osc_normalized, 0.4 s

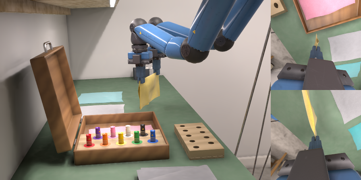R 573 -158 179, -1 2 -100, 99 16 0, 2. L 541 39 179, 0 0 -100, 99 16 0, 2. Base. Camera -181 1214 449, 53 -82 -22, -85 -53 -4

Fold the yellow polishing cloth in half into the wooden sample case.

[-0.044, 0.320, 0.018, 0.007, -0.003, -0.280, 0.96, 0.176, 0.336, 0.020, 0.002, -0.008, -0.282, 1.00, 0.000, 0.000, 0.000]
